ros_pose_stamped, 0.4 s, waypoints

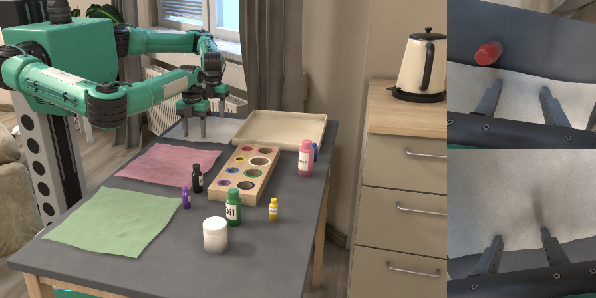R 513 67 822, 0 1 -100, 100 10 0, 55. L 494 273 826, 0 0 -100, 100 9 0, 55. Base. Camera 1170 -1102 1355, -39 83 -41, 91 41 -4
right_pose: {position: {x: 0.5135, y: 0.0672, z: 0.8222}, orientation: {x: -0.671, y: -0.741, z: -0.003, w: 0.001}}
right_gripper: {position: 0.0550}
left_pose: {position: {x: 0.4940, y: 0.2733, z: 0.8255}, orientation: {x: -0.673, y: -0.740, z: 0.000, w: 0.003}}
left_gripper: {position: 0.0550}
base: {forward: 0.0000, left: 0.0000, turn_left: 0.000}

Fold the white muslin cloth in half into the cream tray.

right_pose: {position: {x: 0.5137, y: 0.0673, z: 0.8139}, orientation: {x: -0.671, y: -0.741, z: -0.003, w: 0.001}}
left_pose: {position: {x: 0.4941, y: 0.2731, z: 0.8179}, orientation: {x: -0.673, y: -0.739, z: 0.000, w: 0.003}}
